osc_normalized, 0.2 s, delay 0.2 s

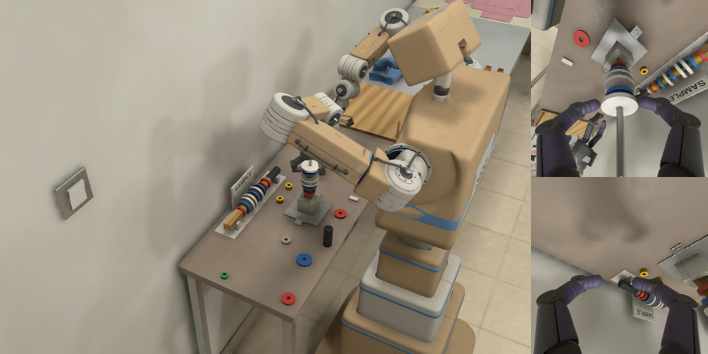R 433 -162 105, 33 27 -91, -63 78 0, 39, tips 0 -31 132, 0 25 131. L 350 35 183, 27 -31 -91, 76 65 0, 53, tips 0 35 136, 0 -34 134. Base. Camera -216 1265 1275, 39 -66 -64, -87 -49 -2

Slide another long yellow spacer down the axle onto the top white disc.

[0.085, 0.282, -0.122, -0.001, 0.007, -0.187, 0.45, 0.000, 0.017, -0.001, 0.000, 0.000, 0.000, -0.099, 0.228, -0.126, 0.090, 0.071, -0.139, 0.12, 0.000, 0.008, 0.008, 0.000, 0.000, 0.000, 0.000, 0.000, 0.000]
